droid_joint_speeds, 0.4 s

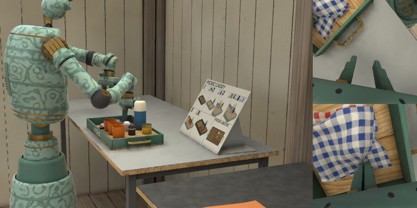R joints 40 33 -48 106 104 -136 -74, 406 -185 40, -12 1 -99, 6 100 1, 2. L joints 79 17 -86 106 115 -107 -24, 364 -2 131, -14 -10 -99, -56 83 0, 36. Torso joints 340. Base. Camera -256 -2318 556, 36 91 -19, 93 -37 0

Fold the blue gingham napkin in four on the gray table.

[0.19, 0.23, -0.13, 0.31, 0.27, 0.04, 0.76, 0.99, -0.02, -0.06, 0.02, -0.07, -0.02, -0.04, -0.24, 0.67, 0.000, 0.000, 0.000, 0.000]
